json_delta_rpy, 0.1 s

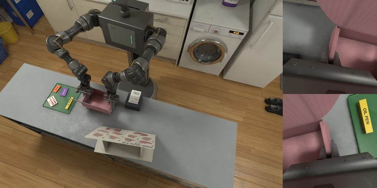R 587 -135 42, 43 4 -90, 10 -100 0, 9. L 565 83 41, 42 4 -91, 11 -99 0, 9. Base. Camera 949 548 1261, -42 -21 -88, -41 91 -2

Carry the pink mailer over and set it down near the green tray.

{"right": {"position": {"x": -0.1, "y": -0.4, "z": -5.7}, "grip": 0.06}, "left": {"position": {"x": 0.5, "y": -0.4, "z": -6.4}, "grip": 0.06}}
